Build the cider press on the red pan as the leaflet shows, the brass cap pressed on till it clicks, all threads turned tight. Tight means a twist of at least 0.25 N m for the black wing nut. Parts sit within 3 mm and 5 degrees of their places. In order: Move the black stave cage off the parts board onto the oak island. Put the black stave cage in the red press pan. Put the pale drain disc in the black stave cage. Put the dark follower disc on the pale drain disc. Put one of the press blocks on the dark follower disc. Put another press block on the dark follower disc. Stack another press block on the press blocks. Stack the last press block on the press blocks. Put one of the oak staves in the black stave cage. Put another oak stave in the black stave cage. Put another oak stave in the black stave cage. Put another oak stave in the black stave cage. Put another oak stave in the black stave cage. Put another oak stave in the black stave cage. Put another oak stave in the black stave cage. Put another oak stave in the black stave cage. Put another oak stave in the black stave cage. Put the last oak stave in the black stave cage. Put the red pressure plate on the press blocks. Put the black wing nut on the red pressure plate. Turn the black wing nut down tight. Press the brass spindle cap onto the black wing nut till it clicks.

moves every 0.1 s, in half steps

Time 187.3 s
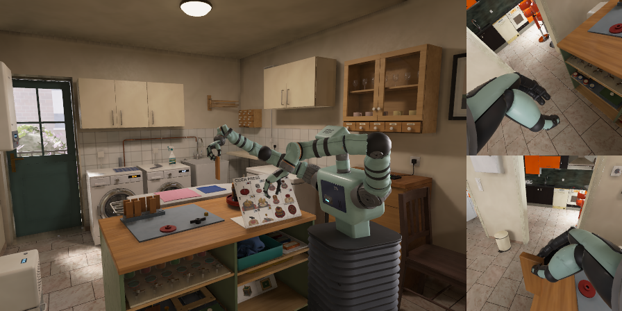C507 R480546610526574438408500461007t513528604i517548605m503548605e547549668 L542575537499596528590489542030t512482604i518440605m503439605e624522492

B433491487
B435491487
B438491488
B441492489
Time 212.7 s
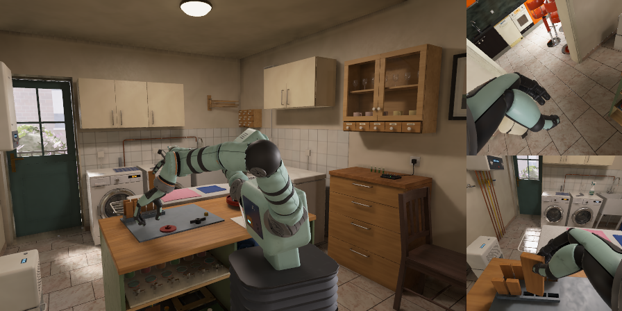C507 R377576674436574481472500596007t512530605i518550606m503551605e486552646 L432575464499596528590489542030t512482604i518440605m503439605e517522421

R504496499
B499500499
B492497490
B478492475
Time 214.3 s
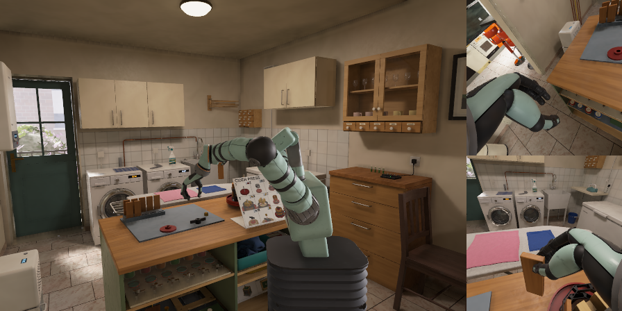C507 R488576752433574506510500600007t512530605i518550606m503551605e573551683 L460575538509596526599489505030t512482604i518440605m503439605e523522463

B459474448
B466478457
B477485470
Rt503513496i499490496m501495498 B490494487
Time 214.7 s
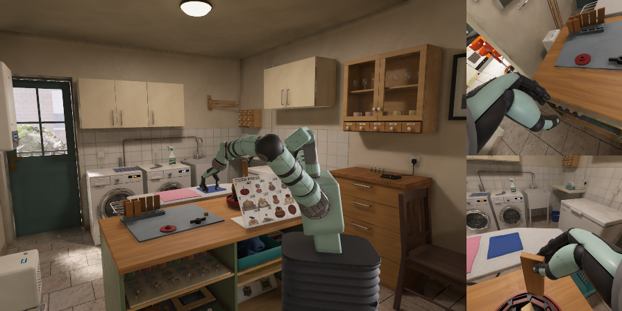C507 R526576769434574514521501598007t512530605i518550606m503551605e605552692 L474574559512596525599489494030t512482604i518440605m503439605e526522479

hold
hold
hold
hold
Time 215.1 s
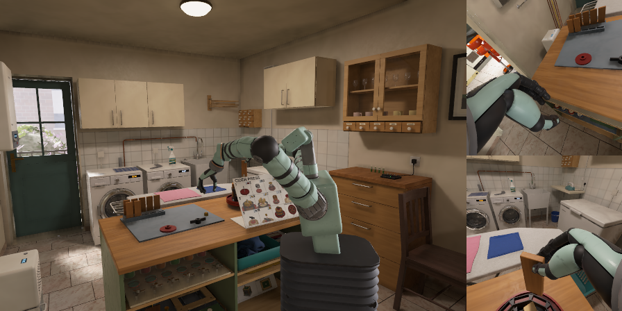C507 R523576768435574514521500598007t513530605i518549606m504550605e606552692 L471576558513596525599488494030t512482604i518440605m503439605e526522480

hold
hold
hold
hold
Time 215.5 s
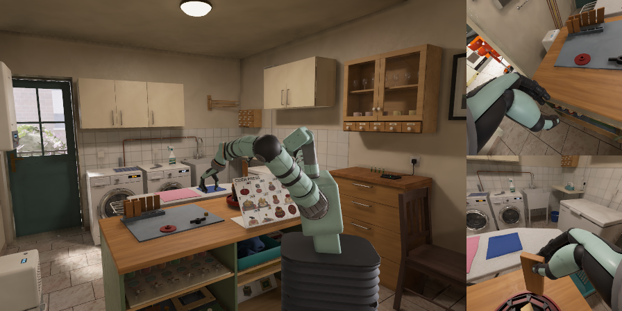C507 R525576768434574514521500598007t513530605i518549606m504550605e606552692 L473575559512596525599489494030t512482604i518440605m503439605e527522480

hold
R504514497500502500500
R508534497502506502500
R508546497502508502500
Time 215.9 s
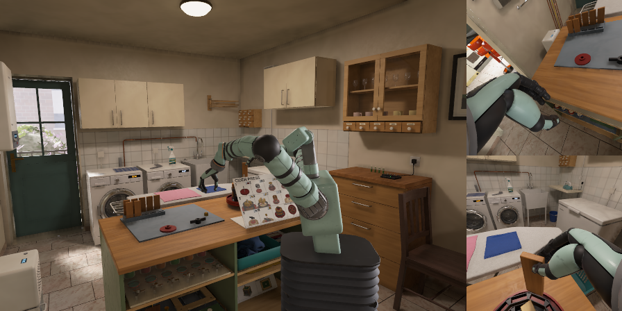C507 R525582768434574516524500597007t513530605i518549606m504550605e607551692 L472575559512596525599489494030t512482604i518440605m503439605e527522480

R507550495502506502500
R505544495502504502500
R503532494
R502516496
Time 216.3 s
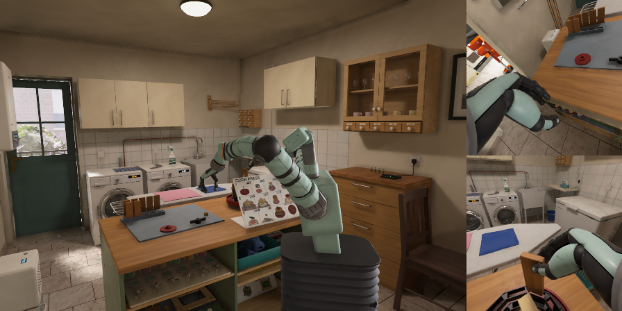C507 R525591768434573519526499596007t513530605i518549605m504550605e607551691 L472575559513596525599489494030t512482604i518440605m503439605e527522480

hold
hold
hold
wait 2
R504496499
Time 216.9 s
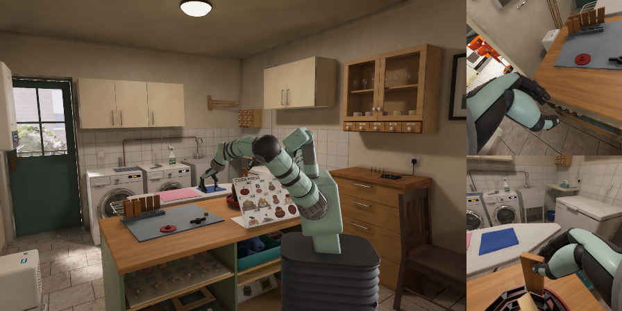C507 R525591768434573518526499596007t513530605i518549605m504550605e607551692 L472575559512596525599489494030t512482604i518440605m503439605e527522480

R506498499500498500500
R506502499
R504506499
R502508496
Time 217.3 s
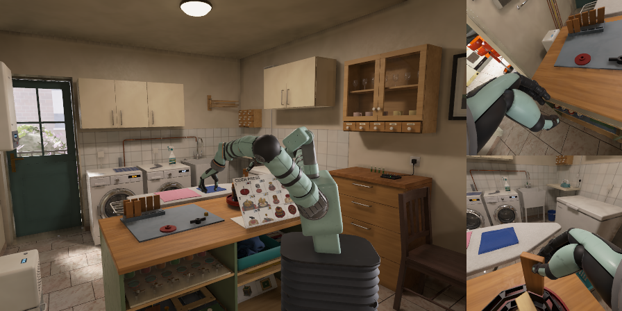C507 R526593769434573518525499597007t513530605i518549605m504550605e607551692 L472575559512596525599489494030t512482604i518440605m503439605e527522480

R502508496
R502506496
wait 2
R502496496
hold
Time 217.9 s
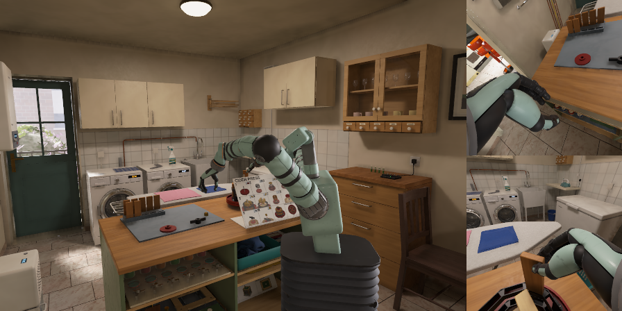C507 R526595768434573518525499597007t513530605i518549605m504550605e607551692 L472575559512596525599489494030t512482604i518440605m503439605e527522480

R502498498
R502512498500498500500
R502530498
R502544498
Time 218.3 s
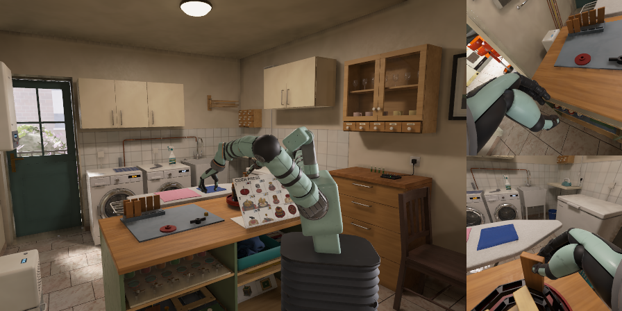C507 R526600769434573517525499597007t513530605i518549605m504550605e607552692 L472575559512596525599489494030t512482604i518440605m503439605e527522480

R502548498
R502542498
R502530496
R502522496
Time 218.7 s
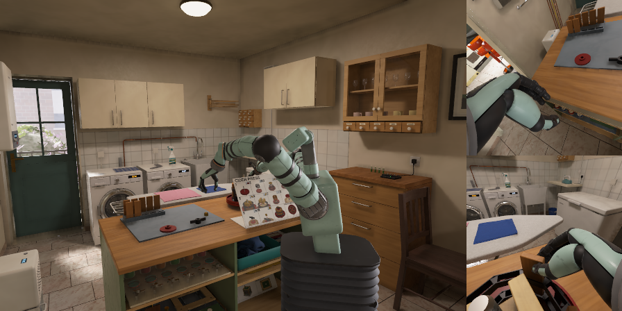C507 R526609769434573517524500597007t513530605i518549605m504550605e606556694 L472575559512596525599489494030t512482604i518440605m503439605e527522480

R502518496
R502520496
R502520498
R502510498500498500500
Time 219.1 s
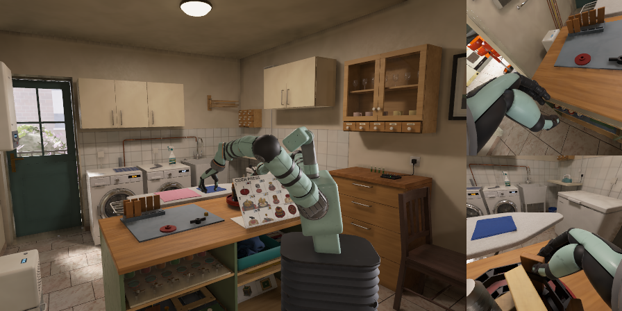C507 R526614769434573517524500597007t513530605i518549605m504550605e605559695 L472575559512596525599489494030t512482604i518440605m503439605e527522480

R502500496
R502498496500500500500
hold
Rt501511497i500493498m500497499 Lt500499500i500502500m500502500
Rt500504499i500497499m500499500 Lt501499500i500501500m500501500
